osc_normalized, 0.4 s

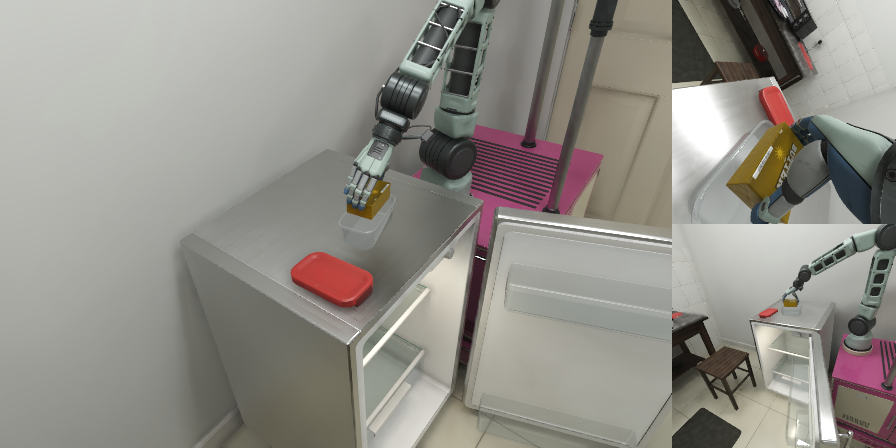R 735 -15 955, 6 -25 -97, 98 21 0, 81, tips 13 -12 102, 18 96 100, 3 94 103, -11 93 101, -24 88 86. Camera 1404 487 1504, -59 -54 -60, -63 77 -7

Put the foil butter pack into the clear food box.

[0.004, -0.014, -0.147, 0.069, 0.019, 0.038, -0.95, 0.000, 0.000, 0.000, 0.000, 0.000, 0.000, 0.000, 0.000, 0.000, 0.000, 0.000, 0.000, 0.000, 0.000, 0.000]
